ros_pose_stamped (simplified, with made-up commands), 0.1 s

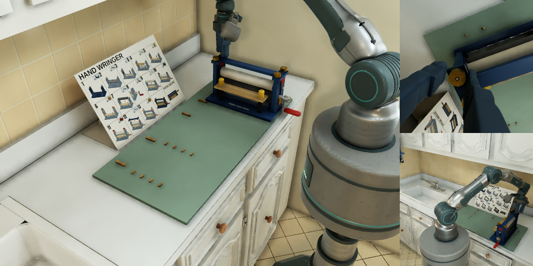R 513 -481 198, -2 5 -100, -53 85 5, 33. Base. Camera 290 936 852, 18 -78 -60, -98 -22 -2
pose: {position: {x: 0.5133, y: -0.4814, z: 0.1984}, orientation: {x: 0.277, y: -0.961, z: -0.026, w: 0.004}}
gripper: {position: 0.0328}
base: {forward: 0.0000, left: 0.0000, turn_left: 0.000}

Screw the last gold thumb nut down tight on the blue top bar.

pose: {position: {x: 0.5085, y: -0.4863, z: 0.1982}, orientation: {x: 0.490, y: -0.872, z: -0.022, w: 0.014}}
gripper: {position: 0.0208}
base: {forward: 0.0002, left: 0.0001, turn_left: 0.000}
